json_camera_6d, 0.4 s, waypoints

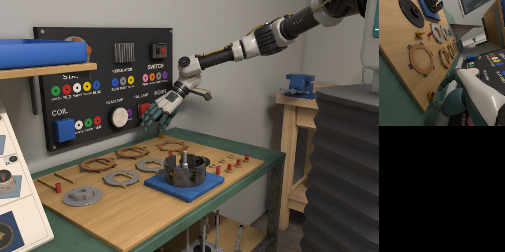R -106 6 1266, -40 83 39, -43 20 -88, 61, tips 20 27 125, 21 66 125, 4 139 114, -16 134 108, -35 118 91. Base. Camera 405, 1 -96 -27
{"arm": {"position": [-0.106, 0.006, 1.266], "rotation": [0.808, 0.520, -0.278, -0.432, 0.201, -0.879], "gripper": 0.061, "thumb": [0.020, 0.027, 0.125], "index": [0.021, 0.066, 0.125], "middle": [0.004, 0.139, 0.114], "ring": [-0.016, 0.134, 0.108], "little": [-0.035, 0.118, 0.091]}, "base": [0.000, 0.000, 0.000]}

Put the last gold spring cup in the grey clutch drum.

{"arm": {"position": [-0.106, 0.022, 1.271], "rotation": [0.807, 0.521, -0.278, -0.433, 0.201, -0.879], "gripper": 0.061, "thumb": [0.020, 0.026, 0.125], "index": [0.021, 0.066, 0.126], "middle": [0.004, 0.139, 0.114], "ring": [-0.016, 0.134, 0.108], "little": [-0.034, 0.118, 0.091]}, "base": [0.000, 0.000, 0.000]}
